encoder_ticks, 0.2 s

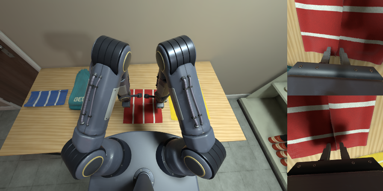R joints -36 62 -28 120 -22 -3 -46, 410 -103 831, 23 0 -97, 97 -1 23, 26. L joints -36 62 -30 119 -54 -4 -16, 416 109 831, 22 0 -98, -98 1 -22, 26. Torso joints 594. Base. Head 0 60. Camera 40 0 1591, 49 0 -87, 0 -100 0
1634,2753,1726,3408,1799,2009,1520,26,1634,2755,1706,3398,1433,2006,1863,26,594,0,0,2048,2047,2734

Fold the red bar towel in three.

1640,2731,1742,3421,1794,2038,1518,26,1666,2721,1751,3411,1418,2051,1856,26,594,0,0,2048,2048,2734
